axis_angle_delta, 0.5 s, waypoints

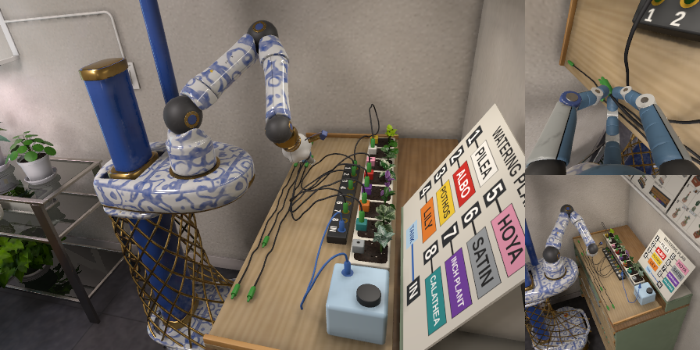R 382 158 81, 13 69 -71, -12 -70 -70, 5, tips 0 -15 147, 7 4 148, -7 4 148. Base. Camera 622 -910 661, -31 81 -50, 95 29 -11

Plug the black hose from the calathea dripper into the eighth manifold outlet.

position: 0.0 -0.5 2.7; rotation: -0.98 0.18 -0.02 13.7; gripper: 0.0; thumb: 0.0 0.7 -0.3; index: -0.9 -0.5 -0.5; middle: 0.9 -0.6 -0.5
base: 0.0 0.0 0.0
